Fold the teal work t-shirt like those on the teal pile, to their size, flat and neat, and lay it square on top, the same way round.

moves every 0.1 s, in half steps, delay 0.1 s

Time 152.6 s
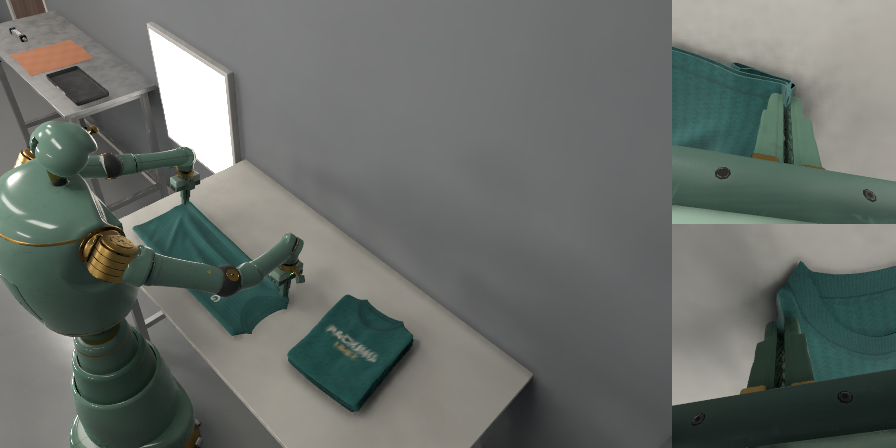C543 R477869550490599489431485430004e440795501 L370868665489599489569515571004e320795628

hold
hold
hold
hold
hold
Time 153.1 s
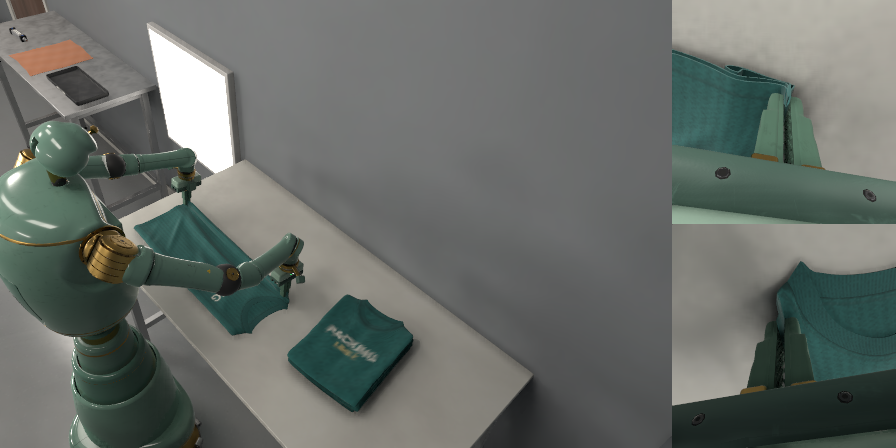C543 R477869550490599489431485430004e440794501 L371869666489599490569515571004e323794628

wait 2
R499498502500500500510 L502498501500500500510
R502496505500500500523 L506498502498500499523
R508494507 L509496505
R512492509500500500506 L509492510500500500506
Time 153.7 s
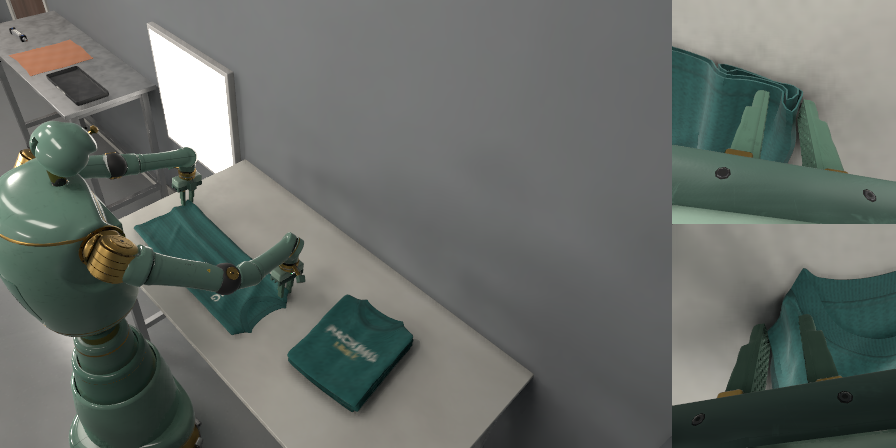C543 R478869551490599489431485429027e440794502 L371869667490599489569515571027e324793627

R513486511 L512486513
R513480511500500500504 L512480513500500500504
R512470513 L513470511
R510460508500500500503 L510460508500500500503
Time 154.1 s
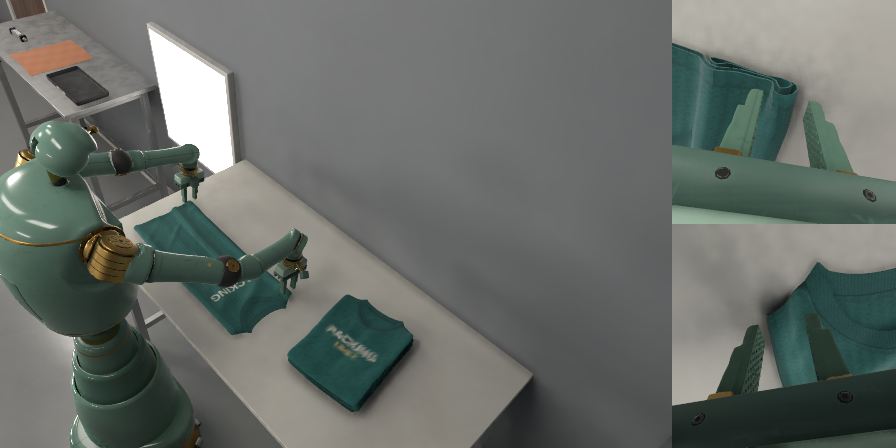C543 R481866553489599489431485430037e440791507 L374866669490599489569515571037e330789627

R503444503 L503444503
R494434493500500500504 L493432497502500501504
R481428482 L481428484
R472432472 L472432474
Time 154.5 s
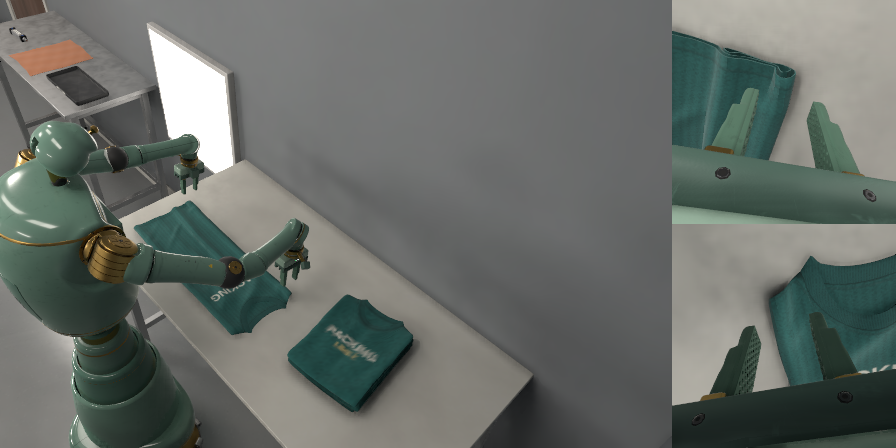C543 R481854553490599489431485429044e443789503 L374854670489599490569515571044e325788630

R478456479 L476456480
R489484489
L499498497
hold
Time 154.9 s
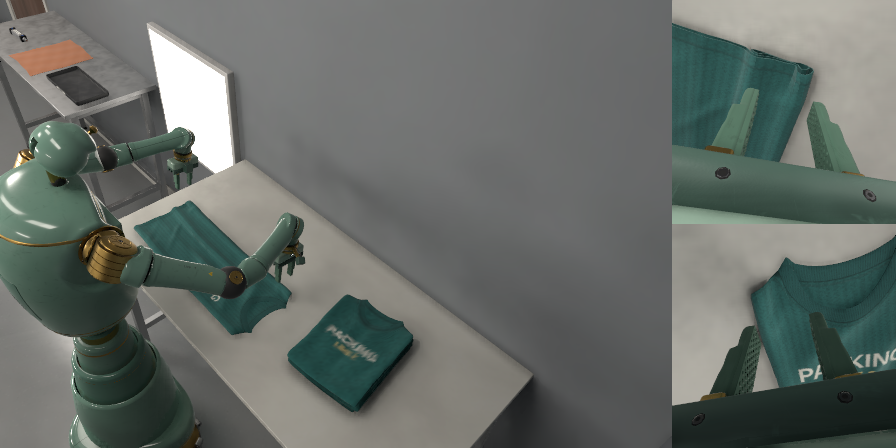C543 R477847550490599489431485429044e445789494 L370847666489599490569515571044e315791633

hold
R498498499
hold
R495500502500502500500 L503500497500502500500
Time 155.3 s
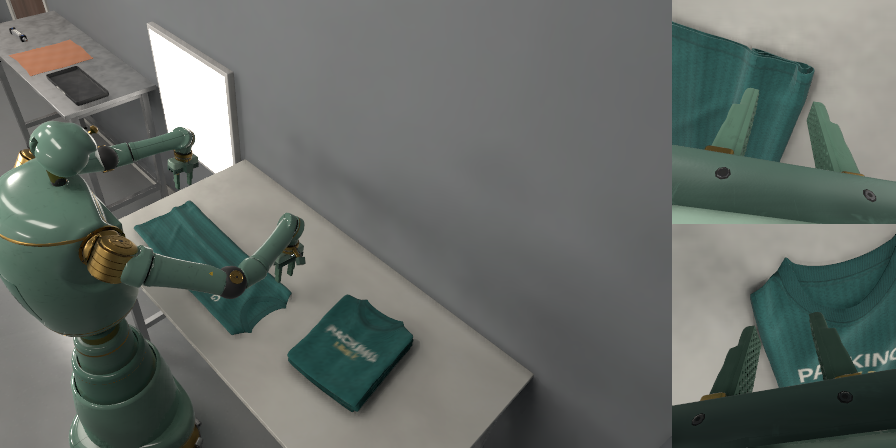C543 R477847550489599489431485429044e445789494 L370846666489599489569515571044e315790633

R484500502501506498500 L508500490501508498500
R473500504501512498500 L515502484501514498500
R463502507501520498500 L520502476501518498500
R453502510501524498503 L527504470503524497503
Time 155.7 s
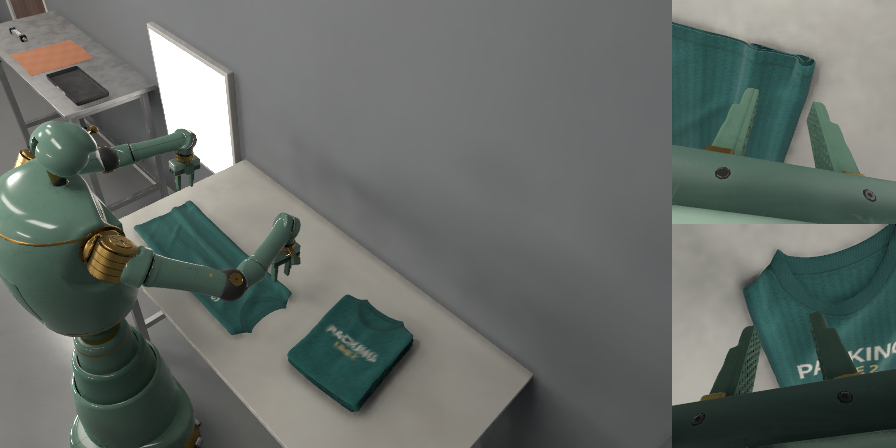C543 R474847551490599490426486434044e445789493 L373847664489599490574514566044e316791632

R444506512501528498500 L531504465503528497500
R437506514499530497500 L534506462503530497500
R437506514499532497500 L537506461501530496500
R437506514501532498500 L537506461501532496500
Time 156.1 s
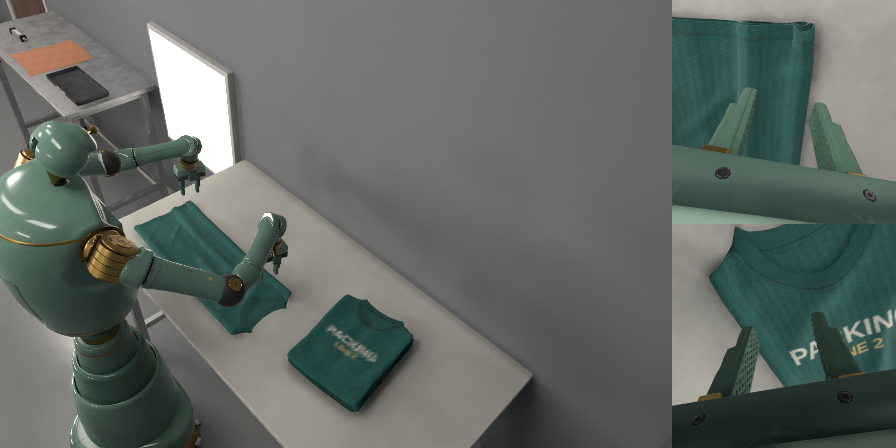C543 R462848554490599492414488450047e445792489 L380848657490599495586511550047e318793630

R437508514501532498500 L536506463503532497500
R437508514501530498500 L537508461503532497500
R437508514501530498500 L535510460501532496500
R437508514501532498503 L535510460501532496503
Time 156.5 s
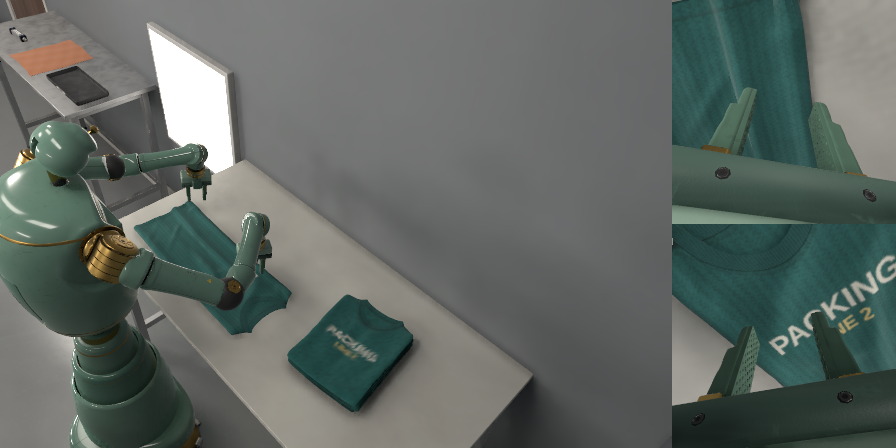C543 R449850556491599495405490471047e444794488 L387850649491600498595509529047e323795627

R436510516501532498500 L537508461503532497500
R437510514501530498500 L537508461503530497504
R437510514499530497500 L537510461501530496500
R437510514499532497500 L535512460501532496500
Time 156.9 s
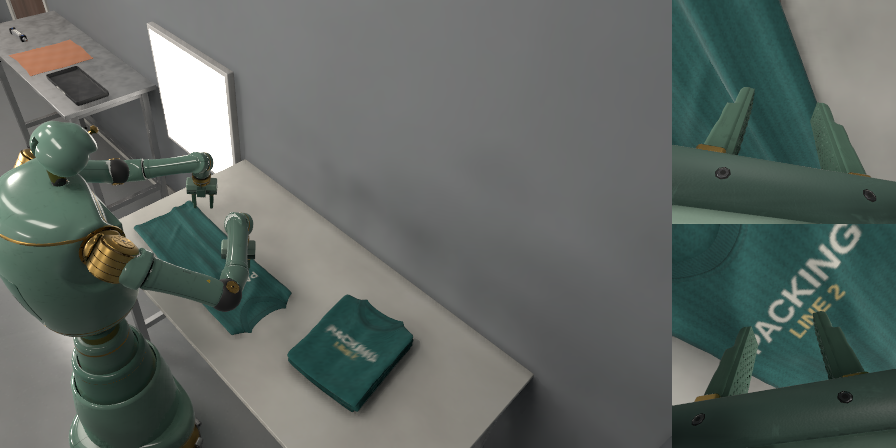C543 R436852559492600497401492493050e442796489 L395852641494600502600506507051e327797623

R434512515501532498500 L537510461502532494500
R437512514501532498503 L537510461504532495500
R437510514501532498500 L537510461503532497500
R437510514501532496500 L538512459501532496503
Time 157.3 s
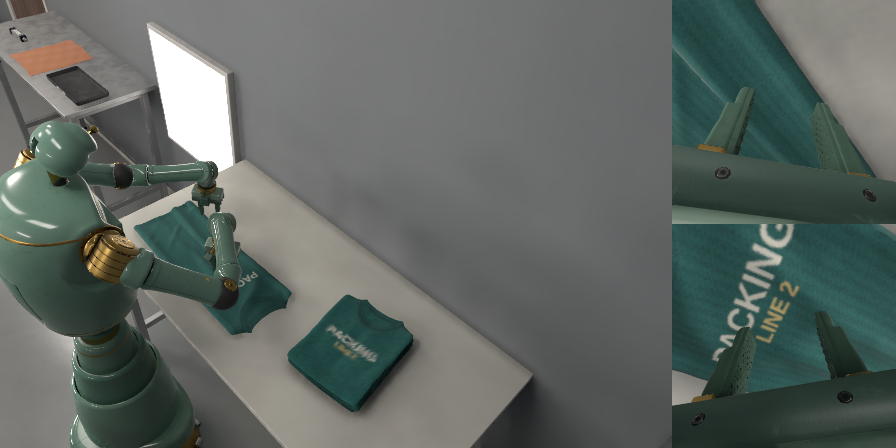C543 R422854562494600498402494516053e440799492 L402854632497600505599504484051e332798619

R437514514501530496500 L537512461501530496500
R437516514499530497500 L537514461503530497500
R437514514499530497500 L537514461504532495500
R437514514501532498503 L538516459502532494500
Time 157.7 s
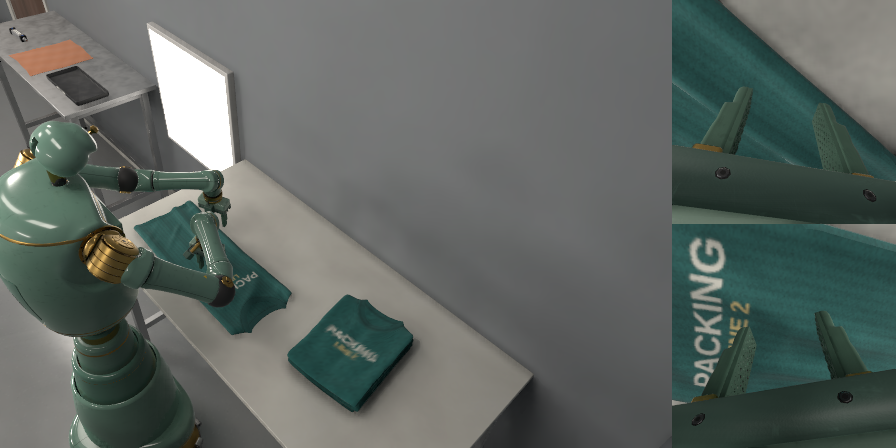C543 R409857565496600499408497538053e436802497 L410857624500600507593502462054e337798614

R435516513501532496500e469526524 L538516459501532496500
R437518514501532496500 L538516459503532497503
R437518514501530498500 L537516461504530495500
R442518512501528498500 L534516462502528494500
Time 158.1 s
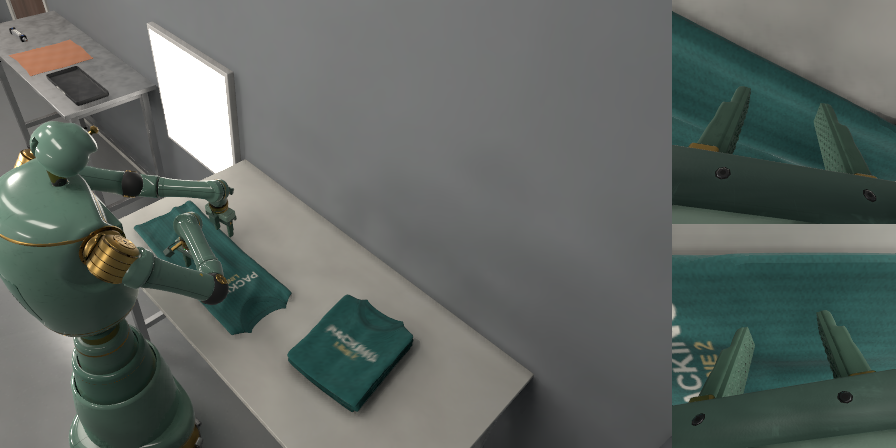C543 R396861568498600500419499558056e430807503 L418861616505600508581501442057e343798609

R449516510501526498500 L530514467501526496500
R458512507501522498500 L524512473501522498500
R467508507501516498500 L519508479501516498500
R479506505501510498500 L511504487501510498500
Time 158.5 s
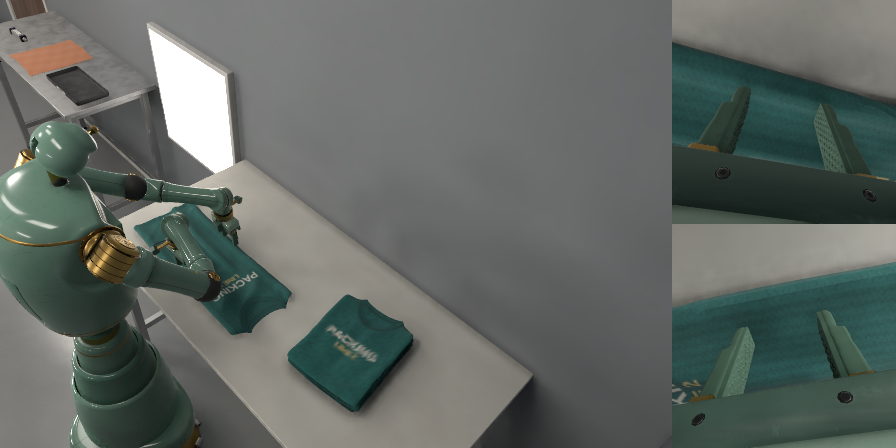C543 R386864570500600500430500571056e424810508 L424864609508599508570500429057e348797603

L504502495
hold
hold
hold
R498504499 L500504500
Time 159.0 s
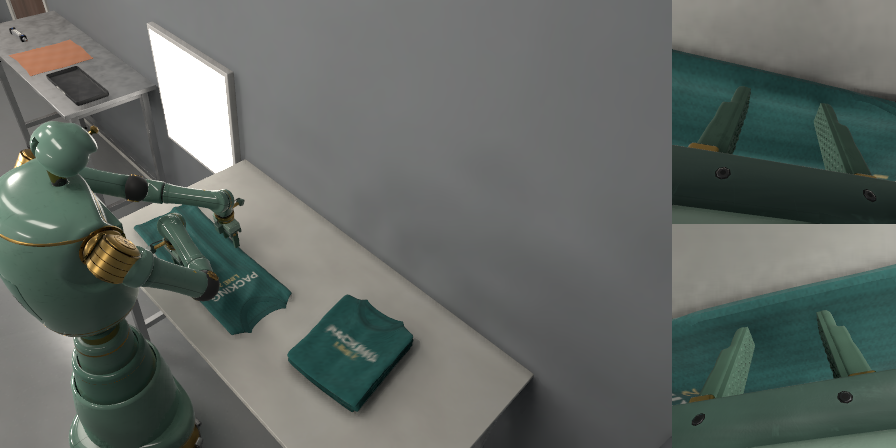C543 R385865571500600500432500574056e422811509 L425865608509599508568500426057e349797602

R496510499 L499510497
R496518499499500502500 L499518497
R497522497 L499522497
R499520497 L499520497
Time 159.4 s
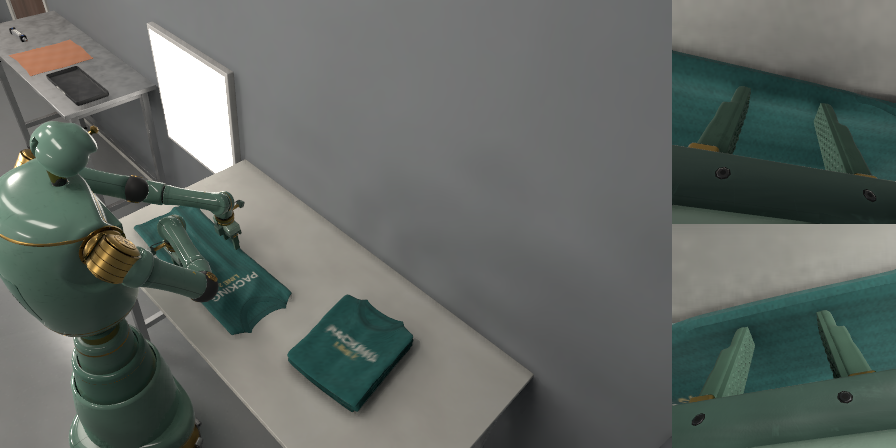C543 R384867571500600500432500574056e421812508 L425867608509599508568500427057e349797601

R499514497 L498516499
R498508499
R498502499
L501498498
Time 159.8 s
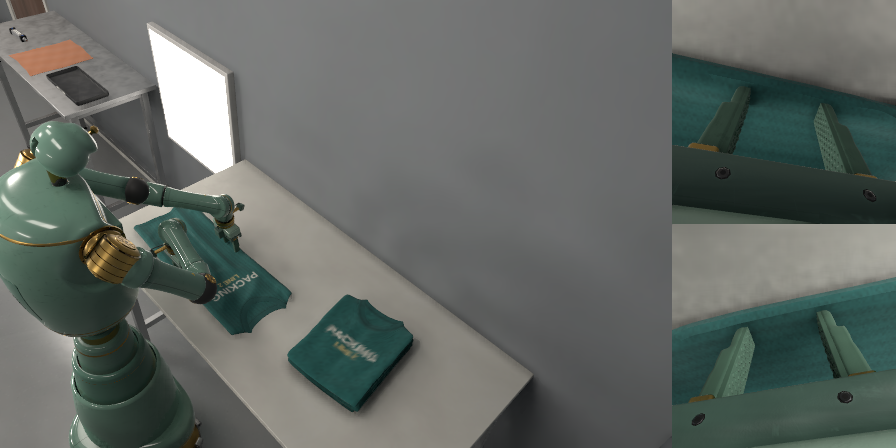C543 R384870570500600500432500574056e420813508 L425870608509599508568500427057e350797599

hold
hold
R500504500 L500504500
R500508500 L500508500
R498510499 L500510500
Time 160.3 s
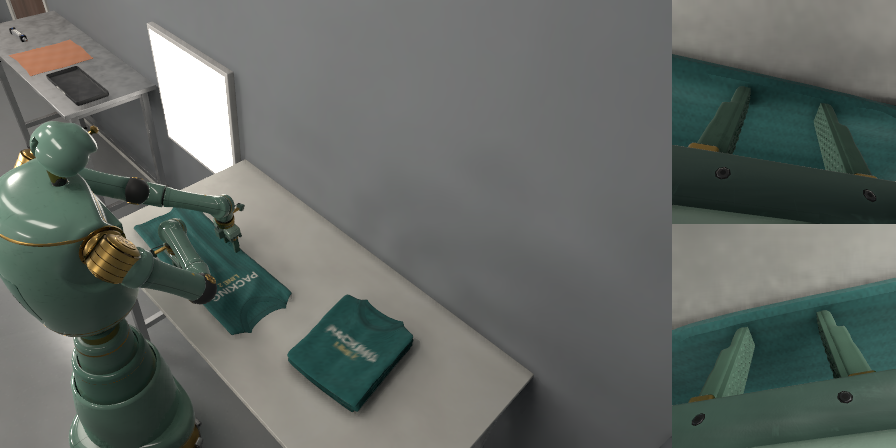C543 R384871570500600500432500574056e420813508 L425871608509599508568500427057e350797599

R498508499 L500508500
R500506500 L498506499
hold
R500498500 L500500500
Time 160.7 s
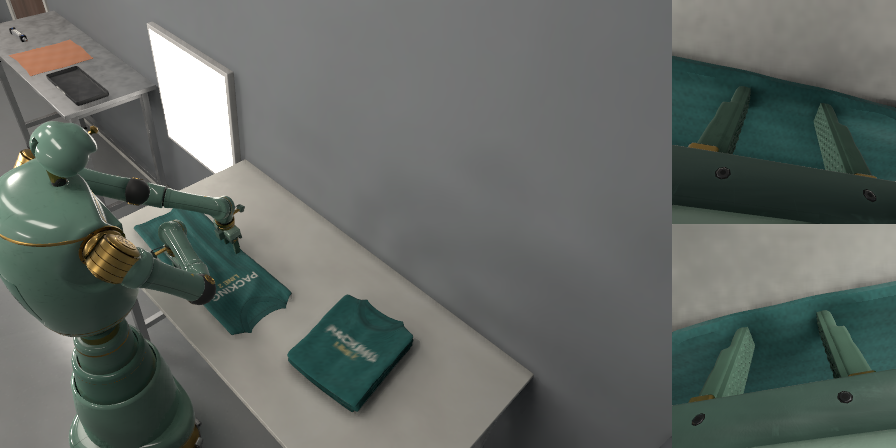C543 R384872570500600500432500574056e419813507 L425872608509599508568500427057e351797598

hold
hold
L498500499
hold
hold
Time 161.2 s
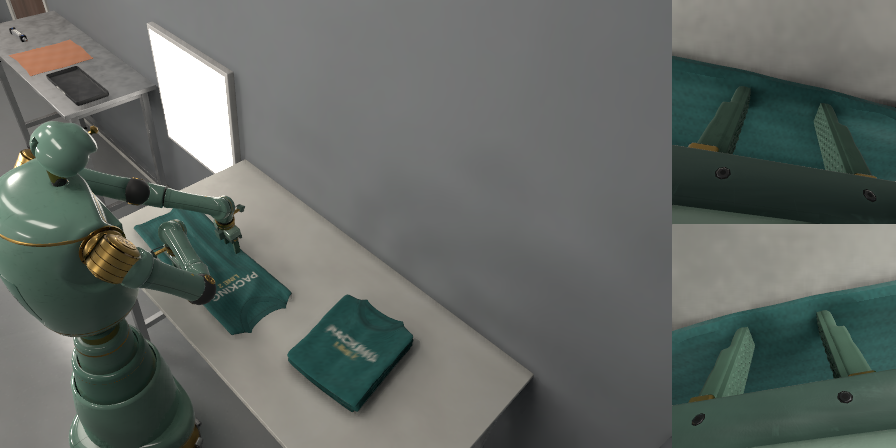C543 R384872570500600500432500574056e419813507 L425872608509599508568500427057e351797598

hold
R500504500 L500504500
R500506500
R498506499
R500506500 L500504500
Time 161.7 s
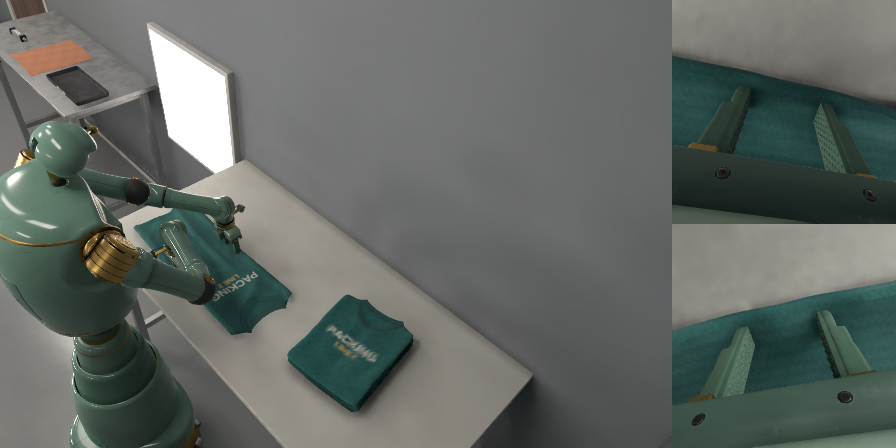C543 R384872570500600500432500574056e419813507 L425872608509599508568500427057e351797598

hold
L500506500
hold
R501506498500500500495 L498504499500500500493
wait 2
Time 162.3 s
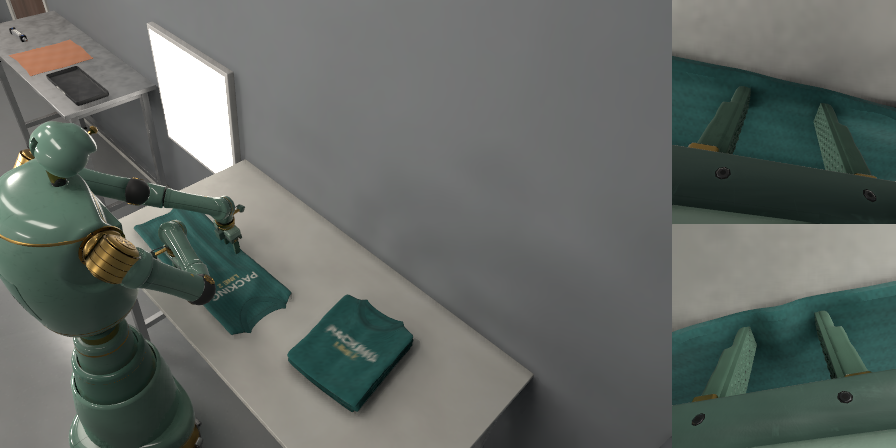C543 R384872570500600500432500574051e419813507 L425872608509599508568500426050e351797598

L500506500
R500504500498500499493 L499506502500500500495
hold
R500506500
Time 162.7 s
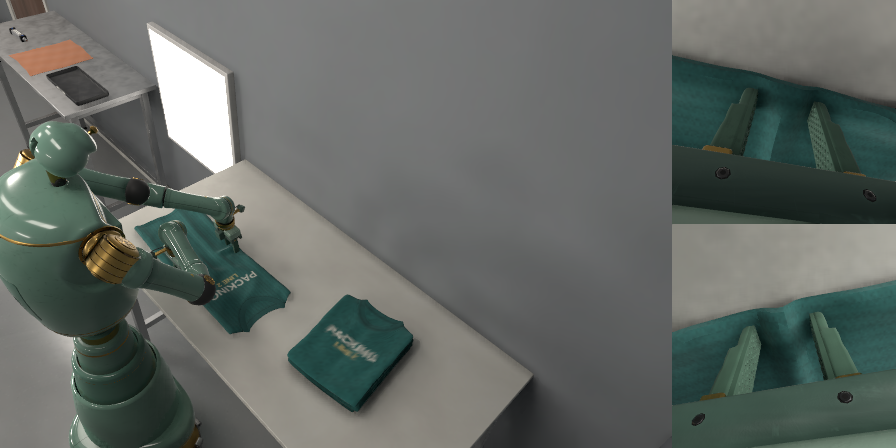C543 R384872570500600500432500574044e419813507 L425872608509599508568500426045e351797598

R501506498
R501506498500500500495 L498506499502500501494
hold
L498506499500500500500
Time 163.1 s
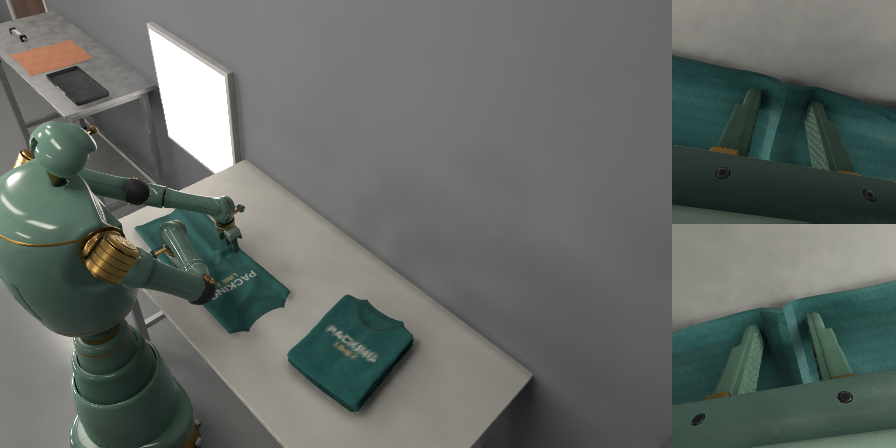C543 R384872570500600500432500574039e419813507 L425872608509599508568500426039e351797598

R501504498
R501504498500500500494 L497506501500500500494
hold
R500506500
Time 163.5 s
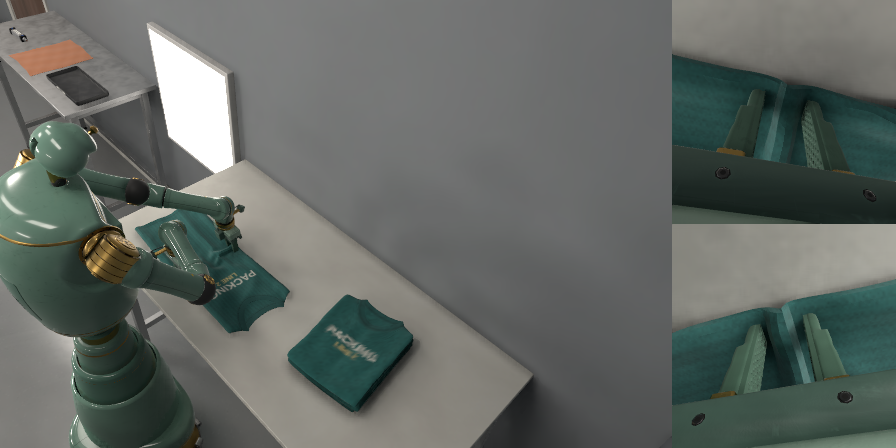C543 R384872570500600500432500573034e419813507 L425872608509599508568500426034e351797598

hold
R501506498498500499494 L499506502500500500494
hold
R501504498
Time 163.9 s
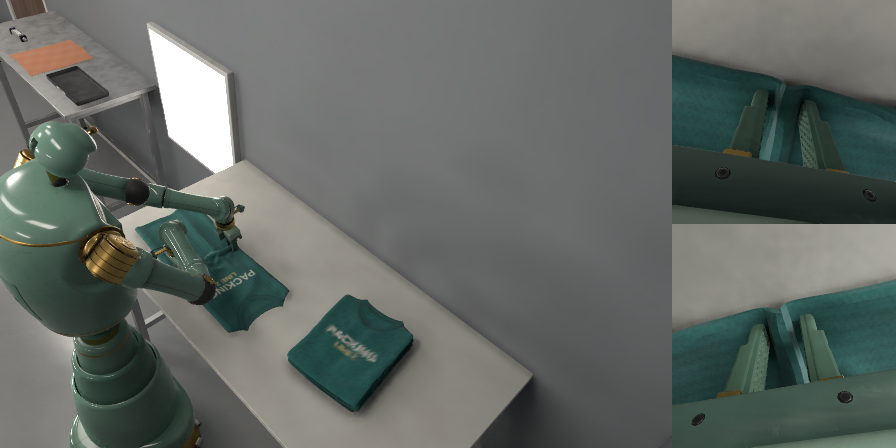C543 R384872570500600500432500574028e419813507 L425872608510599508567500426028e351797598

R501504498500500500500
R501506498500500500493 L498506499500498500494
hold
hold
hold
